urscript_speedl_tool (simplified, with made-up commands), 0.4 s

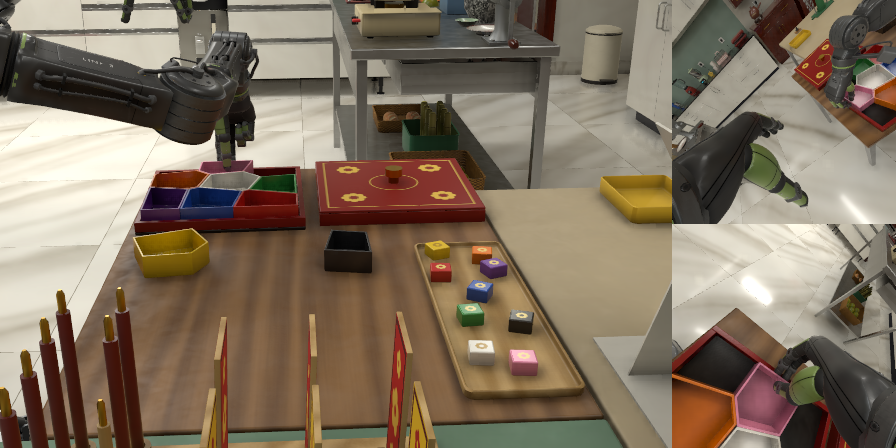R -206 458 1467, 2 97 -22, -13 22 97, 5, tips 15 36 125, 24 56 124, 6 56 125, -10 43 56, -22 42 51. L -357 221 1665, 0 100 0, -100 0 4, 96, tips 15 12 123, 21 -106 124, 4 -106 125, -13 -107 122, -28 -104 102. Base. Camera 495, 0 37 93, 100 1 0

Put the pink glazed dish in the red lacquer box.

right: speedl(in_tool([0.000, 0.000, -0.002, 0.00, 0.00, 0.00]), a=5)
right: rq_move(197)
right: set_thumb([0.000, -0.005, 0.000])
right: set_index([-0.001, 0.016, 0.001])
right: set_middle([0.002, 0.013, -0.001])
right: set_ring([0.001, -0.003, 0.016])
right: set_little([0.002, -0.004, 0.012])
left: speedl(in_tool([0.000, 0.000, 0.000, 0.00, 0.00, 0.00]), a=5)
left: rq_move(0)
left: set_thumb([0.000, 0.000, 0.000])
left: set_index([0.000, 0.000, 0.000])
left: set_middle([0.000, 0.000, 0.000])
left: set_ring([0.000, 0.000, 0.000])
left: set_little([0.000, 0.000, 0.000])
set_base([0.000, 0.000, 0.000])
